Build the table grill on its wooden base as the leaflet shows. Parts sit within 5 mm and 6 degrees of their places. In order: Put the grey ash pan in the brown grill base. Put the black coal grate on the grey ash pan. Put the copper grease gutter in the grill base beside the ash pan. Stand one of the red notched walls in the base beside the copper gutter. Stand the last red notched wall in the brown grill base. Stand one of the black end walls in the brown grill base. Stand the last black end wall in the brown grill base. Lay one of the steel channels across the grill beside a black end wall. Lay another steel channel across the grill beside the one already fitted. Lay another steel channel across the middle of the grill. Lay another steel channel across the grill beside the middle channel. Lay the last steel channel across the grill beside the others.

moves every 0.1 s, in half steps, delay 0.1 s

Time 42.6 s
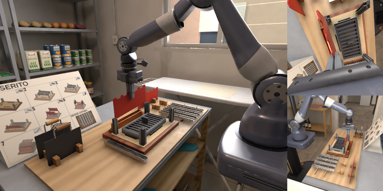C518 R484565440502600503581500442003e549465406

R505524503495500505500
R505536503494500503500
R504546501
R502550502
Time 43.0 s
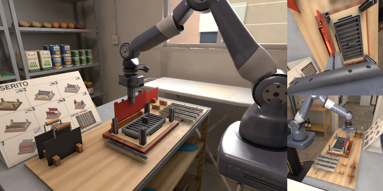C518 R484573440500600499581500442003e547467409

R502542500
R504530499
R504516499
R502508500
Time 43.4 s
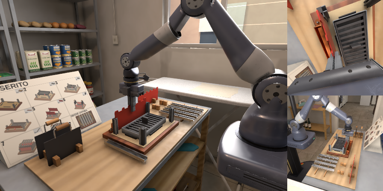C518 R484581440500600499581500442003e544470410

hold
R502500500
hold
hold
R502496500
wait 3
R502498500500500500515
hold
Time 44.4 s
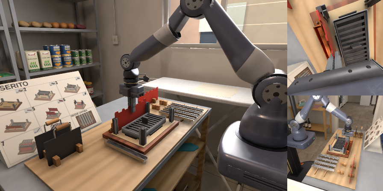C518 R484581440500600499581500442003e544471410

hold
hold
hold
hold
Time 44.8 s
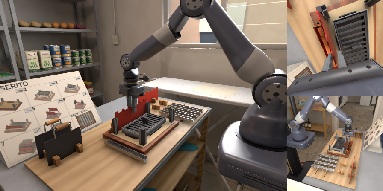C518 R484581440500600499581500442018e544471410

hold
hold
R502500502
hold
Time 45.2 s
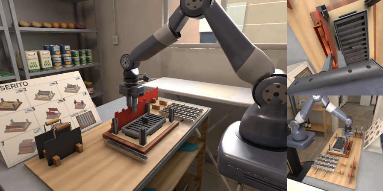C518 R484581440500600499581500442018e544471410

R502498502500500502500
hold
hold
R502496500
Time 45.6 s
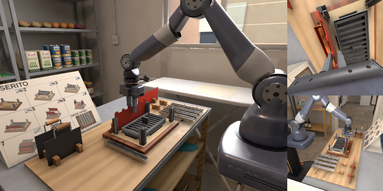C518 R484581441499600499581500442018e544470410

R504480499
R504460499
R504444501
R503436508
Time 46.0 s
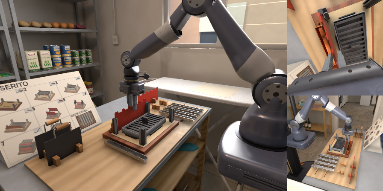C518 R484576441499600499581500442018e547467409

R509442531
R519456560
R526476581
R528492593
